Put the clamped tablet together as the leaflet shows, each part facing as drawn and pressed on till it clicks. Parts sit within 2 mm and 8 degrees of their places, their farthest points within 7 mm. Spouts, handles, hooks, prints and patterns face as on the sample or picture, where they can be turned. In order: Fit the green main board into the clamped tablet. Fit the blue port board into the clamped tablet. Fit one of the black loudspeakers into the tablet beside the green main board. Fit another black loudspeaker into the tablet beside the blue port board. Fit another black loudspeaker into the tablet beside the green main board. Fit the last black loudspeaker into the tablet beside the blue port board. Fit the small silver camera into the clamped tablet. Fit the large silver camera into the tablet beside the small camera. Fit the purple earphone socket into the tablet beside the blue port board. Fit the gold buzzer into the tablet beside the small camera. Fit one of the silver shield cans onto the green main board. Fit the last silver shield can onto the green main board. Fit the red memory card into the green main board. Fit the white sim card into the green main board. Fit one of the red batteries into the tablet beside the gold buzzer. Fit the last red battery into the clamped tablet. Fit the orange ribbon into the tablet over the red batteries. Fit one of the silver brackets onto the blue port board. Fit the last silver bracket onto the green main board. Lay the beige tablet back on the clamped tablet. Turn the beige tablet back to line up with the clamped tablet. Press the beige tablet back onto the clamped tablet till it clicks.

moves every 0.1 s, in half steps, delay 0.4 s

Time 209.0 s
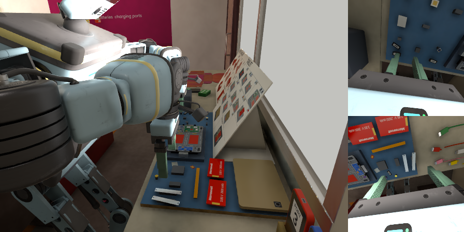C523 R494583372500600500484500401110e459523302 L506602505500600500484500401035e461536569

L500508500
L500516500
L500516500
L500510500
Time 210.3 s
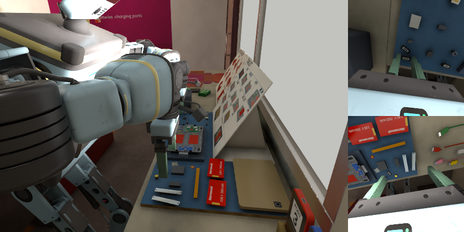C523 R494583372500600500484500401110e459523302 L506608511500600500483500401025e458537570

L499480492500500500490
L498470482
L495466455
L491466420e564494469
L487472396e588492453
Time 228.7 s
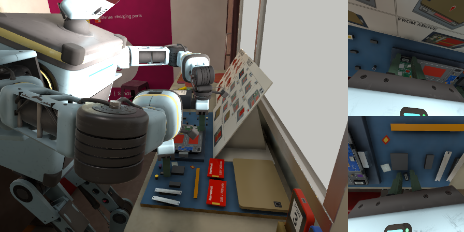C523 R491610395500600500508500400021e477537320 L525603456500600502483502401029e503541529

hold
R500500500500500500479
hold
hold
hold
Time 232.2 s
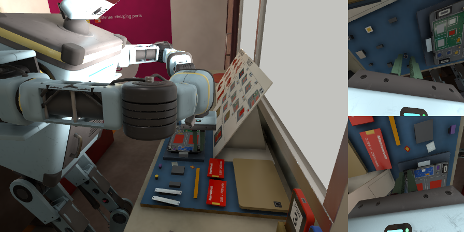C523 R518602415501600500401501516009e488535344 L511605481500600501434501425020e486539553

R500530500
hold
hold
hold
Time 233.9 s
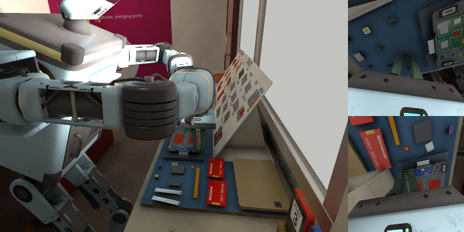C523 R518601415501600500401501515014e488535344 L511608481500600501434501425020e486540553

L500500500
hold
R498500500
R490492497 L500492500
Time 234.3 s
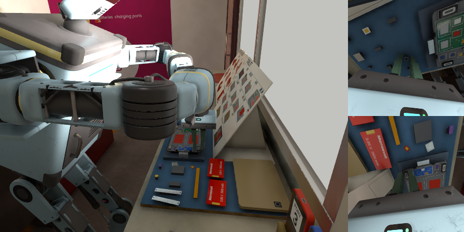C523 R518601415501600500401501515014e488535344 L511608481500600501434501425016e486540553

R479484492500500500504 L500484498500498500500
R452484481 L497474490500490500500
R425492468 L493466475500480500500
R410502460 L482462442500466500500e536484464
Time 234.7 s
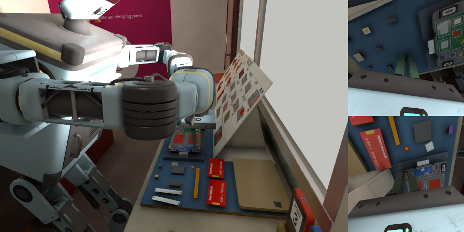C523 R517600415501600500401501515014e488535344 L511608481500600501434501425008e486540553

R406512459 L474468413500454500500
R411522464 L472484406500448500500
R425528470500502502500 L475502417500450500500
R452526483e490510483 L484514444500462500500
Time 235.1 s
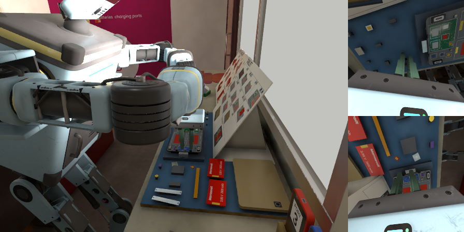C523 R505598410501600500401501515018e486533337 L510602477500600501443501418008e487539551

R477522491 L491518471498476500500
R490512497 L497514492498488500500
hold
L500500500
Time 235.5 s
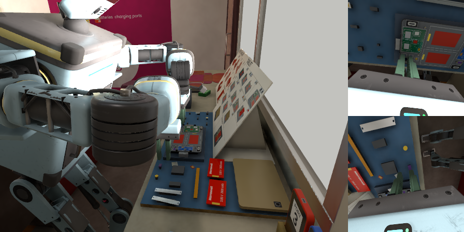C523 R487603402501600500401501516018e481535326 L505599459500600502475502403008e499538537

hold
hold
L500504500
L498508500
L498510500
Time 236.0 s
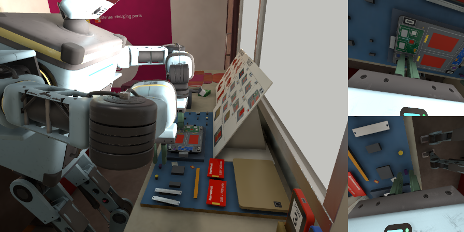C523 R486605402501600500401500516018e480536325 L504601456500600501483501401008e501540533

L500510500
L500514500
L500516500
L500522500
R502502500 L500526500
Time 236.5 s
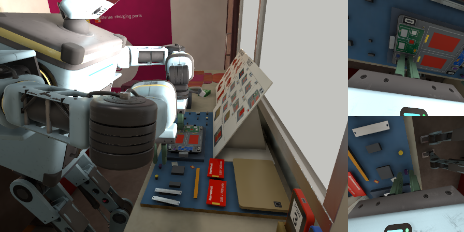C523 R486605402500600500401500516018e480536325 L504603456501600501483501401008e501541533

L500528500
hold
hold
L500514500
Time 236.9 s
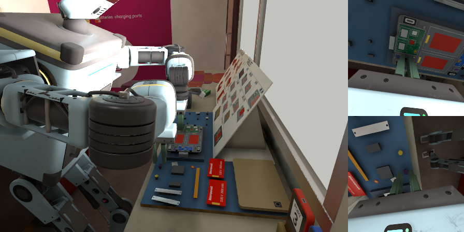C523 R485605402501600500401501516018e480536326 L504604456501600501483501401008e501542533

L500504500500500502510
L500502500500500502505
L498500498
L498492496e502488498
L500482500500498500500
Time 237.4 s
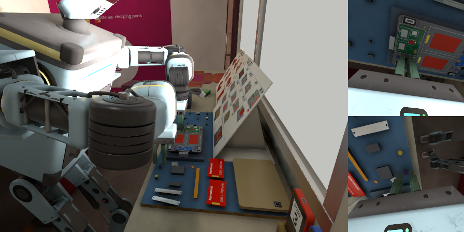C523 R485605402500600500401500516018e480536326 L504604456501600501483501401008e501542533

L507474509500490500500
L517472524500476500510
L536478552500460500500
L554484576500446500500
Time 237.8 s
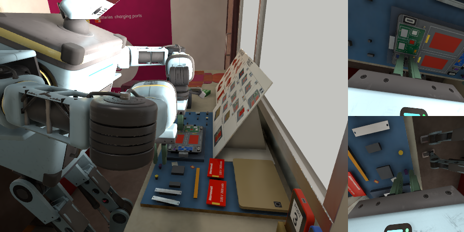C523 R486605402500600500401500516018e480536325 L504603456500600501483501401013e501541533

L561492587500438500500
R500500500 L561500589500438500500
L561508587500440500500
L561512587500438498500e461496540
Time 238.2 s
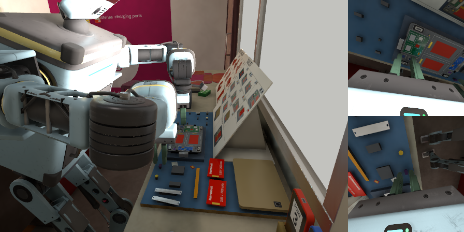C523 R486605402501600500401500516018e480536325 L508598462500600501501501400023e498538538

L561516587500438498500e468496531
L559518587502440500500e473500525
L554522578502440500500
L547524566500442500500
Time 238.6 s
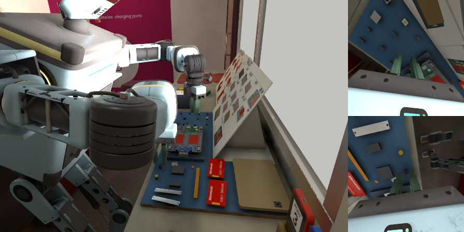C523 R486605402501600500401500516018e480536325 L521597481499600500546501411023e488538551

L531524544500456500500
L515520524500474498500
L505512509500488498500
hold
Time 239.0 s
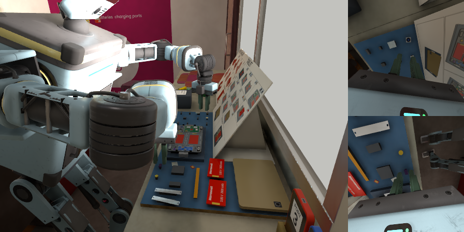C523 R486605402501600500401501516018e480536325 L534601500499600501581501441023e482538556

hold
hold
hold
L502506500
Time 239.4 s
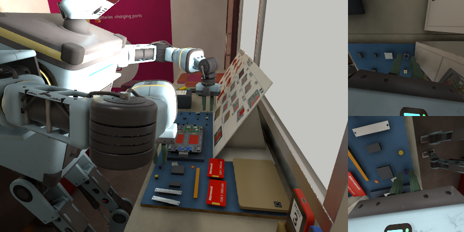C523 R486605402500600500401500516018e480536325 L538605506500600500592501462023e481539557

L502514502
L500514502
L500510500
hold
hold
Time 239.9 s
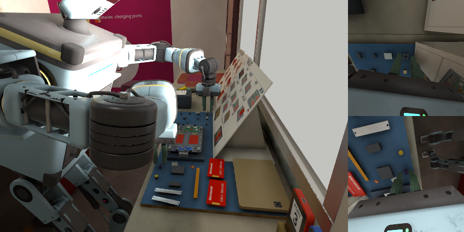C523 R486605402501600500401500516018e480536325 L539606506500600500592500462023e481539557

hold
L498500500502500500487
hold
L500500500
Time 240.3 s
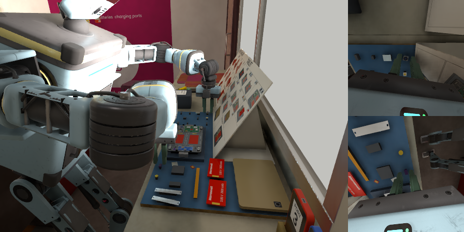C523 R486605402500600500401500516018e480536325 L539608506500600500592500462023e481540556

hold
L500496500
L500486500498500500497
L497476494498498500500
L488470483500496500500
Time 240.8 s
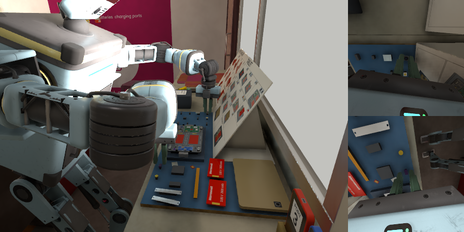C523 R486605402500600500401500516018e480536325 L538608506500600501592501462013e481540556

L470466460500494500500
L447466430500490500500
L432474410500488500500e522488480
L426482403500488500500
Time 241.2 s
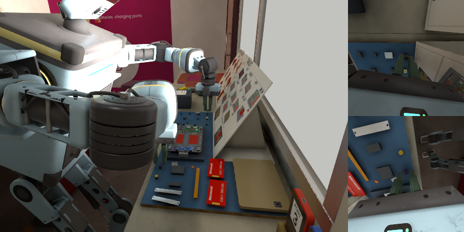C523 R486605402500600500401500516018e480536325 L538604505500600500593500463013e481539557

L426488401500488502500
L426496403500488502500
L430504408500488500500
L437512417500488500500
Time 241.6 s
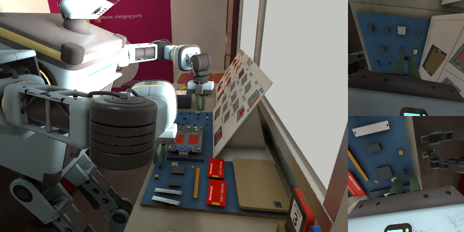C523 R486605402500600500401500516018e480536325 L526598490500600501595500470013e483537555

L453518436500488502500
L472520461e521508470
L486516482498496500500
hold
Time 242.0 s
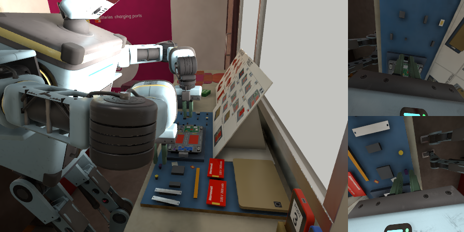C523 R486605402500600500401500516018e480536325 L510597469501600501598500478013e492538546

hold
hold
L500508500
L500512500
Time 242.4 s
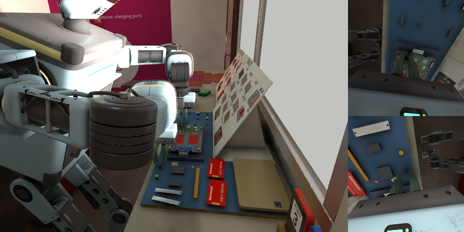C523 R486605402500600500401500516018e480536325 L504601462501600501599500483013e498541538

L500510500
L500504500500500500505
hold
hold
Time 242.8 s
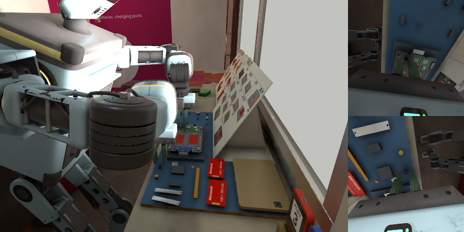C523 R486605402500600500401500516018e480536325 L504602462501600501599500483013e497541538

hold
hold
L502496500
L502490500
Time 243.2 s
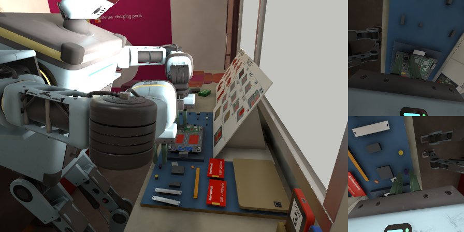C523 R486605402500600500401500516018e480536325 L504603462500600501599500483018e497542538

hold
hold
L498500500500500502482
hold
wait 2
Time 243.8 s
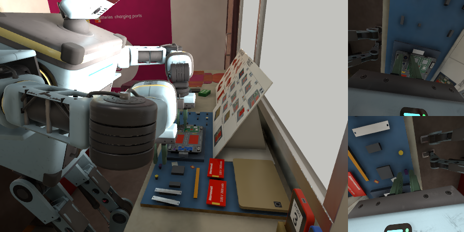C523 R486605402500600500401500516018e480536325 L505601462500600500599500483018e497541538

hold
L500508500
L500518500
L500522500
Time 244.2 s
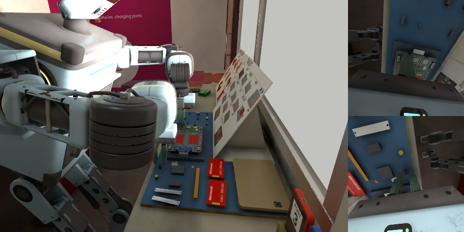C523 R486605402500600500401500516018e480536325 L504601462500600500599500483000e497541538

L500528500
L500530500
hold
hold
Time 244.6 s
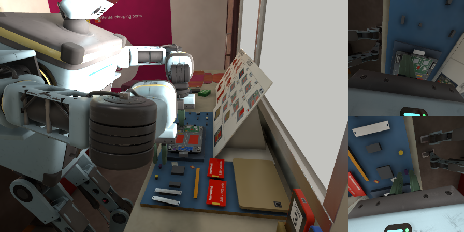C523 R486605402501600500401501516018e480536325 L504603462500600500599500483000e497542538

hold
R504508500 L500508500
R506514501500498500500 L500490500
R504512500 L500486500500500500500
R500508500
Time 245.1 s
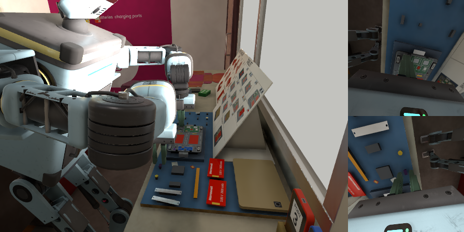C523 R485605402501600500401501516018e480536326 L504603462500600500599500483000e497542538

hold
R500502500
hold
hold
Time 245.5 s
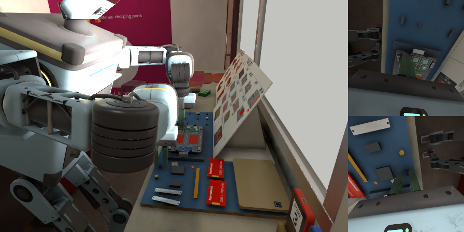C523 R486607402501600500401500515018e480537326 L505601462500600501599500483000e498541538

R500500500500500500489
L500500500
R500500500
hold
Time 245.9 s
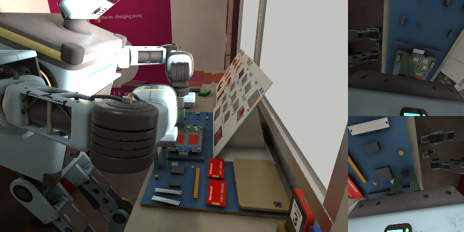C523 R486608402501600500401500515018e480538326 L504601462500600501599500483000e497541538

L502498502
R500492500 L505494511
R502482502 L511488525500500500531
R508468515 L524488553500502500500
R521460532 L537492581
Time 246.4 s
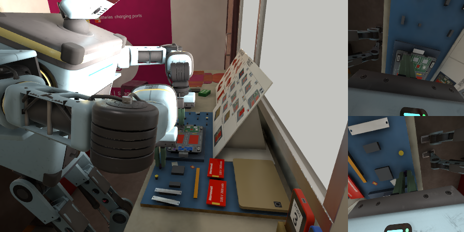C523 R486608402501600500401500515008e480538326 L504601462500600501599500483000e497541538

R544464561 L545498598500502500500e442484566
R555476583 L549506604
R545500567 L551510604500502500500
R524518537 L547516604
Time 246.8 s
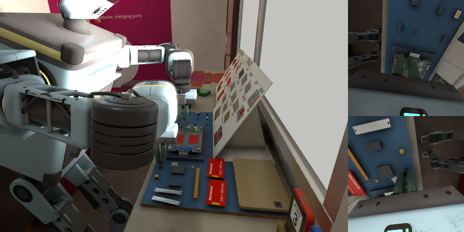C523 R487604403501600500401501515008e481536327 L507599468500600501598500483021e494540544

R509516511 L542520591
L536524576502502500500
L524524553
L515522530
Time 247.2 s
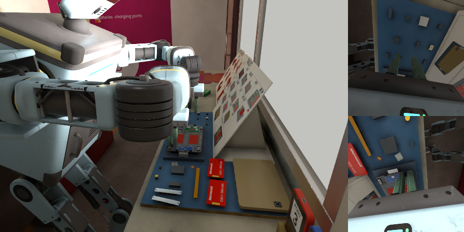C523 R496599418500600500401500515008e487534341 L518600490499600500598501481031e481538557

L505514511500500498500
R500500500 L502504502
hold
hold
